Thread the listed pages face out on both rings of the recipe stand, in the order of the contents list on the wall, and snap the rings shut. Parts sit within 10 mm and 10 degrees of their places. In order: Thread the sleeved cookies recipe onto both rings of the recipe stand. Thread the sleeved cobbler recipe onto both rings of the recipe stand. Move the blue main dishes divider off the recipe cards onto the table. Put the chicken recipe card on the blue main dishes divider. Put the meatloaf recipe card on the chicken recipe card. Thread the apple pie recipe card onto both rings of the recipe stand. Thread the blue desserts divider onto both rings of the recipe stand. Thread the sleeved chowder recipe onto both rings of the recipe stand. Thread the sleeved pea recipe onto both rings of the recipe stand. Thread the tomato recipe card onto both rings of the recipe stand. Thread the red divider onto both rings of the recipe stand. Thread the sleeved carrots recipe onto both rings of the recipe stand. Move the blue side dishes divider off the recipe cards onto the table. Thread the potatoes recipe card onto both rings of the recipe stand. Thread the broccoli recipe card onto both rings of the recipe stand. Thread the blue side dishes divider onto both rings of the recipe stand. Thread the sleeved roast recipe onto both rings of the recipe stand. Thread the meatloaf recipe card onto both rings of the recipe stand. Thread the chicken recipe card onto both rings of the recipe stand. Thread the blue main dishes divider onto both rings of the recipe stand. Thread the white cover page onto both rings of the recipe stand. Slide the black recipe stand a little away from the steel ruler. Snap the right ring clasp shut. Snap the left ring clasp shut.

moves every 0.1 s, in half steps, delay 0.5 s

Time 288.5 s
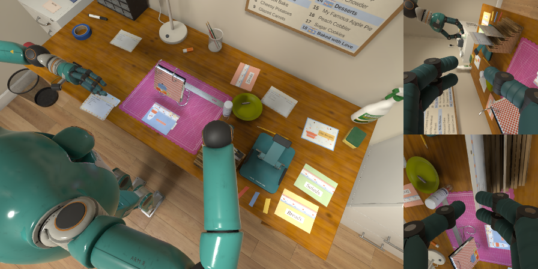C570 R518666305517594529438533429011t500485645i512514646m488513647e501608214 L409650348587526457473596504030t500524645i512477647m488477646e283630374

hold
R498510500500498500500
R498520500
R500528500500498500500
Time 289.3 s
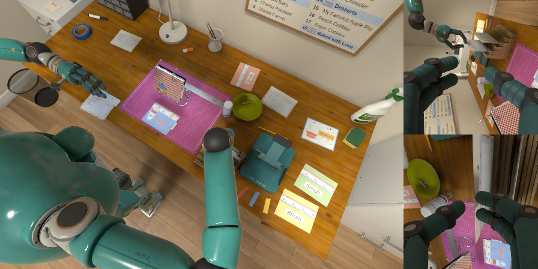C570 R521676306522593530445537425011t500485645i512514646m488513647e502610215 L409650346584528453471596507030t500524645i512477647m488477646e286629376

R498504500
hold
R500500500
Rt500504500i500497500m500496500
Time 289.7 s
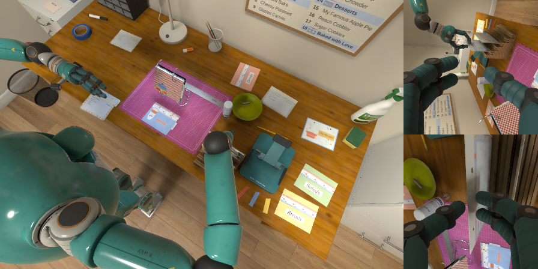C570 R522682306522593530446537425011t500485645i512514646m488513647e502612216 L409650346584528453471596507030t500524645i512477647m488477646e286629376

Ri500496500m500495500
Rt500504500i500496500m500495500
Rt500504500i500496500m500495500
Rt500504500i500496500m500495500
Rt500504500i500495500
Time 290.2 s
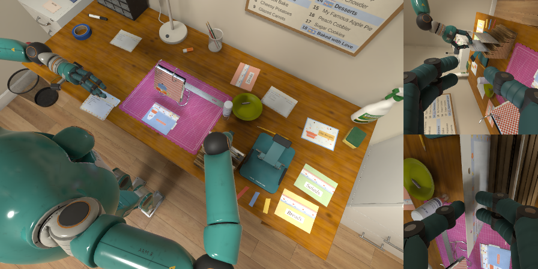C570 R521683306522593530446537425011t500485645i512514646m488513647e502613216 L409650346584528453471596507030t500524645i512477647m488477646e286629376

Rt500501500i500499500m500499499
Rt500505498i500498499m500496498
Rt500509495i500495497m500493496
Rt500511494i500493496m500491496
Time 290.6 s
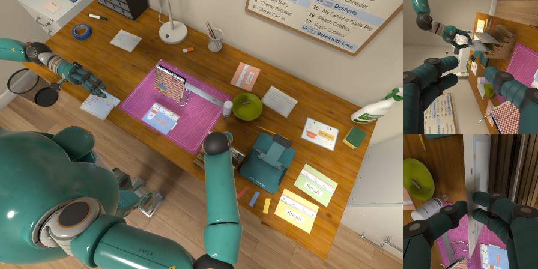C570 R521683306522593530446537425002t500490645i512510646m488508647e502613216 L409650346584528453471596507030t500524645i512477647m488477646e286629376

Rt500510495
Ri500493497
hold
hold
R502490501497500503500
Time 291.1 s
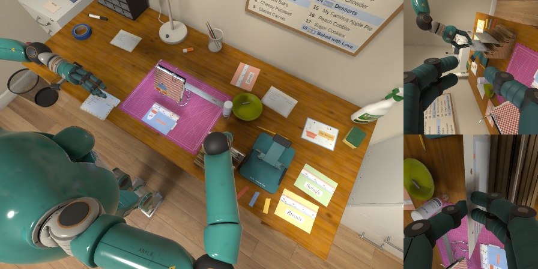C570 R521683306522593530446537425000t500492645i512507646m488507646e502613216 L409650346584528453471596507030t500524645i512477647m488477646e286629376

R502480501491500504500
R503468503484500510500
R505460505475500517500
R506446507470500520500
R504434507468500521500e512494569
R501416506475500517500e504480557
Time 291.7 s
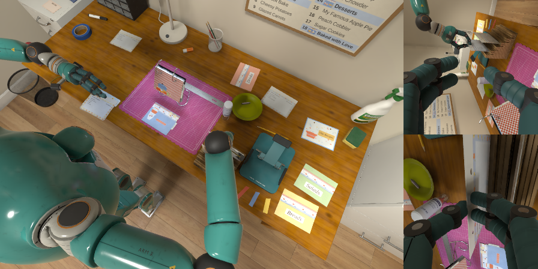C570 R522682306520594528445535424000t500492645i512507646m488506646e503613217 L409650346584528453471596507030t500524645i512477647m488477646e286629376

R497408505485502512500
R480410509488510518500
R456434520485518529500
R437466535484528535500
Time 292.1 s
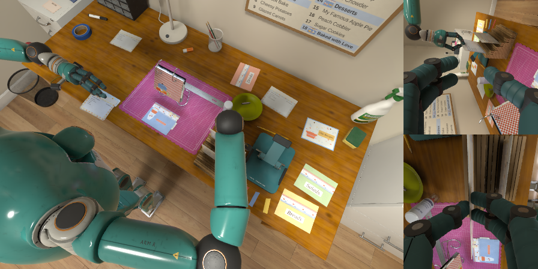C570 R522672307508599511442514420000t500493644i512507646m488506646e505613225 L409650346584528453471596507030t500524645i512477647m488477646e286629376

R424492549487538536500
R416508557489544538500
R414512559493544537500
R417514554492542539500
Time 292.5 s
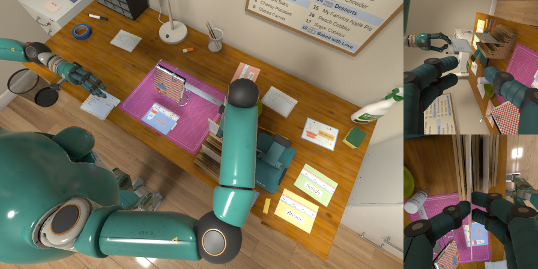C570 R518654308494600499438495422000t500493644i512507646m488506646e505609236 L409649346584528453472596507030t500524645i512477647m488477646e286629376

R421514545490536542500
R427514535487532547500
R430514524488528549500
R434514515486524551500
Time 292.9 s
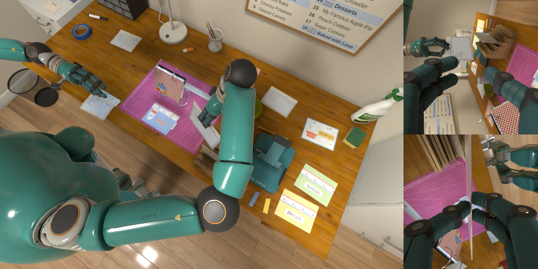C570 R501652319465594497424470443000t500493644i512507646m488506646e505611249 L409650346584528453471596507030t500524645i512477647m488477646e286629376

R436512506487520553500
R438512499487518553500e506542484
R437512496487518553500e504542476
R436514492487518555500
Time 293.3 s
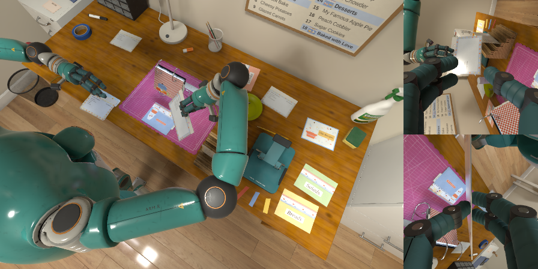C570 R484654329437578502426441466000t500493644i512507646m488506646e506617255 L409650346584528453471596507030t500524645i512477647m488477646e286629376

R434510492489518554500
R433516497486518551500
R436512502487518547500
R450508505491516535500
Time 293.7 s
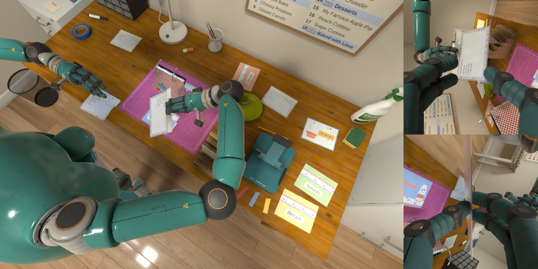C570 R470656330413549507451415483000t500493644i512507646m488506646e507626254 L409650346584528453471596507030t500524645i512477647m488477646e286629376

R466506505493512522500
R484504502497506511500
hold
R500500500
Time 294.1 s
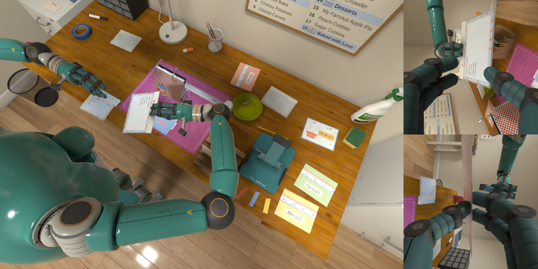C570 R455658330402514517485401495000t500493644i512507646m488506646e507637247 L409650346584528453471596507030t500524645i512477647m488477646e286629376

hold
hold
L502510500498500492500
L506522499496500483500
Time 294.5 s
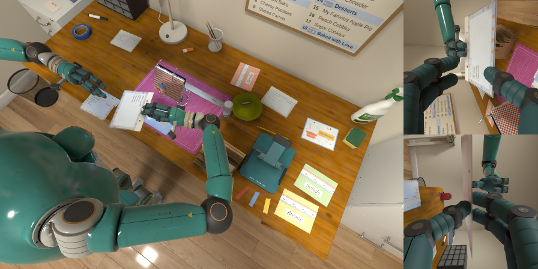C570 R449659331403500524500400500000t500493644i512507646m488506646e506644244 L409650346584528453472596507030t500524645i512477647m488477646e286629376

L512540497490498470500
L517552496485498458500
L523556494484496455500
L529550493488494460500
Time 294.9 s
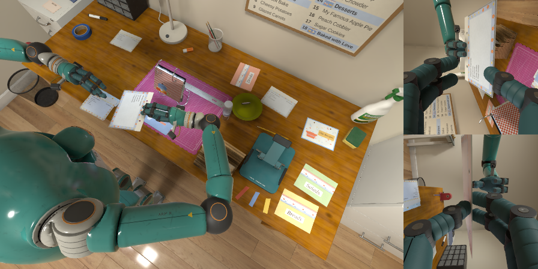C570 R449659331403500524500400500000t500493644i512507646m488506646e506644244 L409650346584528453472596507030t500524645i512477647m488477646e286629376

L537530484491496473500
L540510479497498486500
L537500482499500496500
L529498486
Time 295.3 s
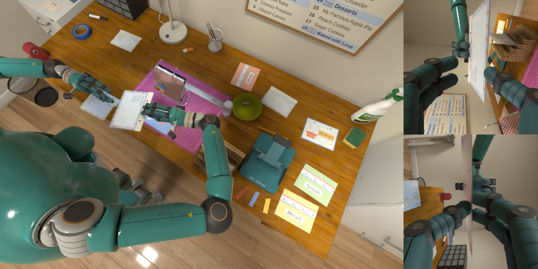C570 R449659331403500524500400500000t500493644i512507646m488506646e506644244 L412658345588503452496600498030t500524645i512477647m488477646e286652372

L514498492
L503498497
hold
hold
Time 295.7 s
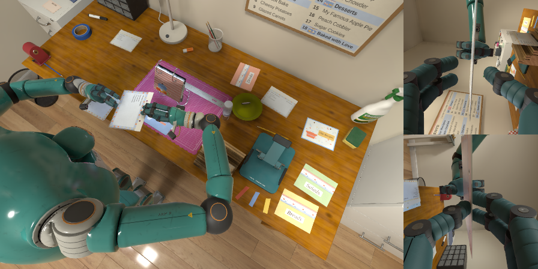C570 R449659331403500524500400500000t500493644i512507646m488506646e506644244 L420663342588485455513599493030t500524645i512477647m488477646e293677363

Lt500496500i500504500m500504500
Li500505500m500505500
Lt500496500i500505500
Lt500496500i500505500m500505500
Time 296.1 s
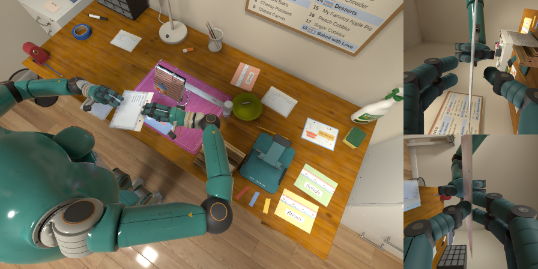C570 R449659331403500524500400500000t500493644i512507646m488506646e506644244 L423663341588485455513599493030t500524645i512477647m488477646e297677364

Lt500496500i500505500m500505500
Lt500496500i500505500m500505500
Rt500508497i500492497 Lt500496500i500505500m500505500
Lt500496500i500505500m500505500
Lt500496500i500505500m500505500
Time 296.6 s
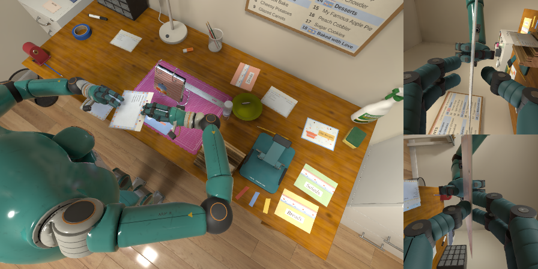C570 R449659331403500524500400500000t500493644i512507646m488506646e506644244 L423663341588485455513599493022t500521645i512482647m488481646e297677364

Lt500496500i500505500m500505500
Lt500496500i500505500m500505500
Lt500496500i500505500m500505500
Lt500496500
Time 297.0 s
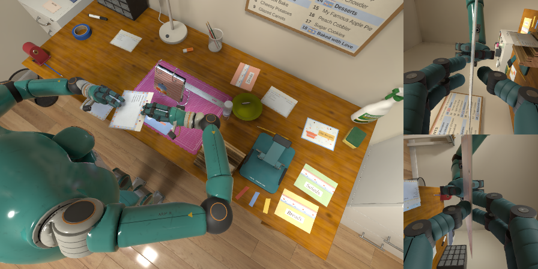C570 R449659331403500524500400500000t500493644i512507646m488506646e506644244 L423663341588485455513599493012t500516645i512487647m488486647e297677364

Lt500498499i500502499m500502499
Lt500492496i500506497m500506497
Lt500487493i500511494m500510495
Lt500485492i500512494m500511494
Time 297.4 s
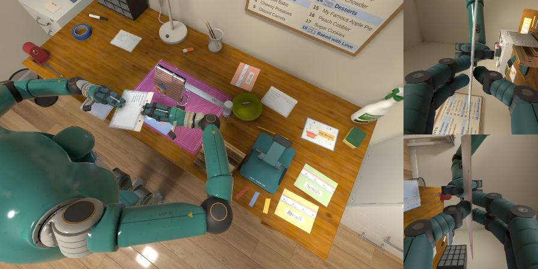C570 R449659331403500524500400500000t500493645i512507646m488506646e506644244 L423663341588485455513599493001t500511645i512493647m488492647e297677364

Rt500506497i500494497m500493497 Lm500512495
Rt500502499i500498499m500498499 L500500500t500486493m500511495
Rt500499500i500501500m500501500
Rt500498500i500502500m500502500
Rt500497500i500503500m500503500
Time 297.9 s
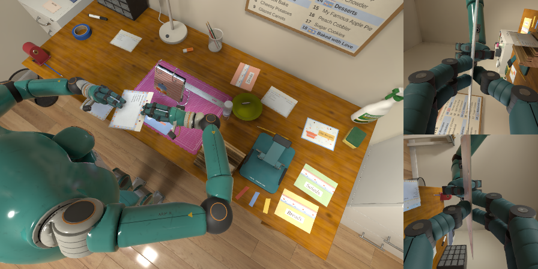C570 R449659331403500524500400500000t500493645i512507646m488506646e506644244 L423663341588485455513599493000t500508645i512495646m488495646e297677364

Rt500496500i500504500m500504500
Rt500488500i500512500m500513500
Rt500480500i500519500m500520500
Rt500475500i500525500m500526500
Rt500473500i500528500m500528500
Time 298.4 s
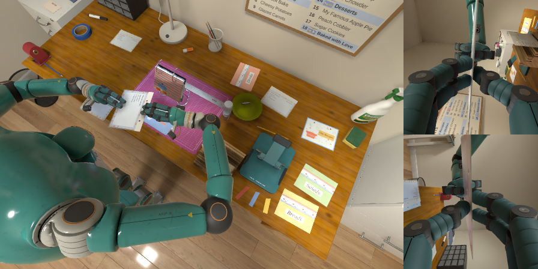C570 R449659331403500524500400500000t500491645i512508646m488508647e506644244 L423663341588485455513599493000t500508644i512495646m488495646e297677364

Rt500473500i500528500m500528500
Rt500473500i500528500m500528500
Rt500477500i500522500m500524500
Ri500516499m500515499
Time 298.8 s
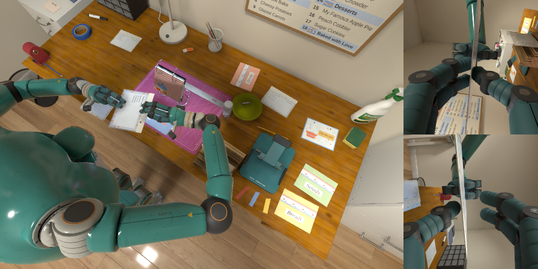C570 R449659331403500524500400500030t500475645i512522646m488522647e506644244 L423663341588485455513599493000t500508644i512495646m488495646e297677364

Rt500492499
Rt500497500
Rt500499500i500501500
hold
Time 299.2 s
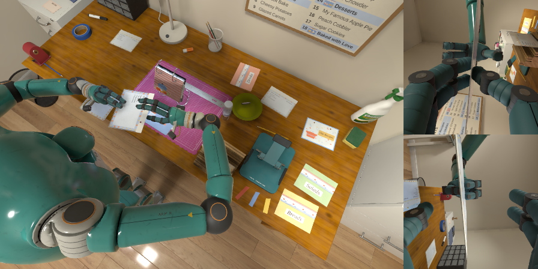C570 R449659331403500524500400500098t500442646i512557647m488557647e506644244 L423663341588485455513599493000t500508644i512495646m488495646e297677364

hold
hold
hold
hold
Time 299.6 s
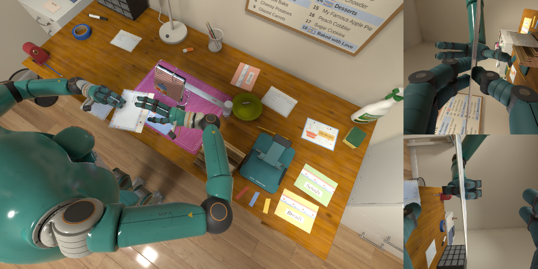C570 R449659331403500524500400500120t500431645i512568646m488567647e506644244 L423663341588485455513599493000t500508644i512495646m488495646e297677365

L498500500
R504500499 L488502503
R508500498 L478502510499498502500
R512500497 L478498526496488507500
R515500496 L487492545493476512500
R522500496 L504488548488464511500
R526502495500502500500 L518484547488456503500
R525502494498508500500 L525486539489454497500
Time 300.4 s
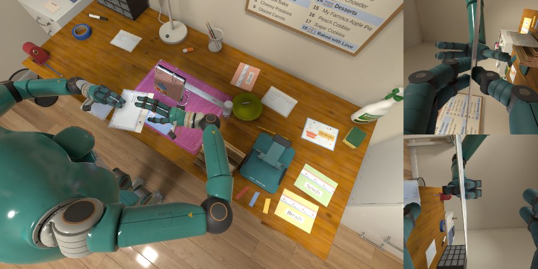C570 R449659331403500524500400500120t500431645i512568647m488568647e506644244 L422663341588485455513599493000t500508644i512495646m488495646e296677364

R524504496496512499500 L525488535488452495500
R520506497496516499500 L524486531487452497500e535518508
R513506501496520499500 L524486531487452499500e548514517
R507506504497522497500 L527486534485452504500e564512523
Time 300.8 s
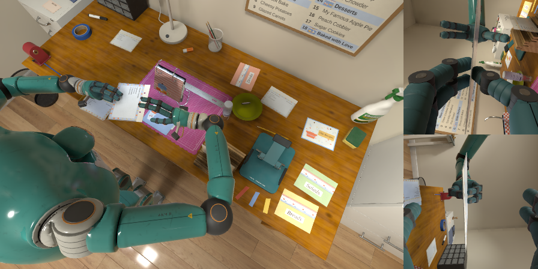C570 R453659330403500524500400500120t500431645i512568647m488568647e506643244 L420662349595490470507599489000t500508644i512495646m488495646e289671365

R501506506497524495500 L530484536482454509500e581510525
R496508507495524495500 L530484538479458516500e593496532
R494508510495522497500 L531486540477464522500
R494506510497522497500 L531484541475472531500
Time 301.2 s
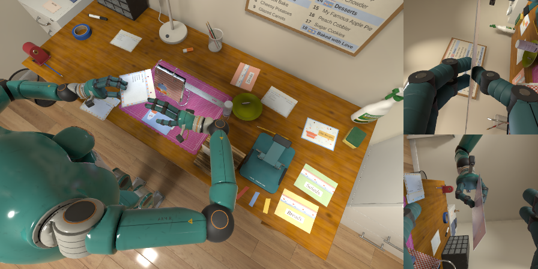C570 R458660329405501532500400502120t500431645i512568647m488568647e507642239 L425659358599486505514598484000t500508644i512495646m488495646e294674365

R492508510495524497500 L530484546474478536500
R492506508495524497500 L528482551473488540500
R494506508495522497500 L522482552471496540500
R495506505495522497500 L518480555469506539500
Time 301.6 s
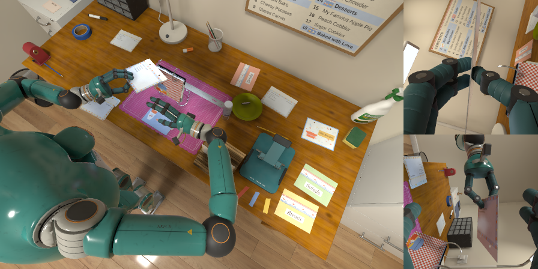C570 R459662331412505547497400506120t500431645i512568647m488568646e507639231 L431655366592495538515596476000t500508644i512495646m488495646e310676370

R496508501496524499500 L519482559468512537500
R498508499496524499500 L518480561468518535500
R499508496496522501500 L516480564469520533500
R500506494496522501500 L522478569469518533500
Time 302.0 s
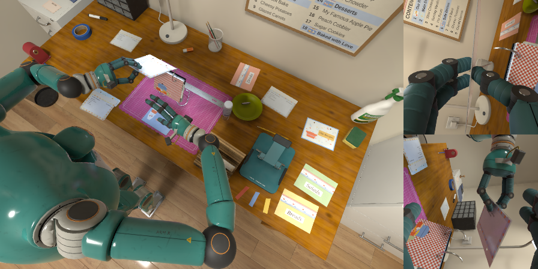C570 R458663333421508561497400509120t500431645i512568647m488568646e506637226 L438653376583525550496592460000t500508644i512495646m488495646e328664380

R500506494496520501500 L529482571471512532500
R501506496496518501500 L541496554475500533500
R500506498496516501500 L550516535482486534500
R500504498498514500500 L550526510489482528500
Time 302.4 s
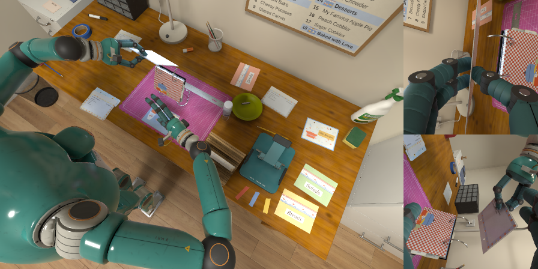C570 R457665334433512573497401513120t500431645i512568647m488568646e505636221 L442649388574557535469576443000t500508644i512495646m488495646e332646386

R500502498498510500500 L540532496493484520500
R498502500498506499500 L530530490495488514500
R499500502498506499500 L521522493498492509500
R498500500500504500500 L512512497
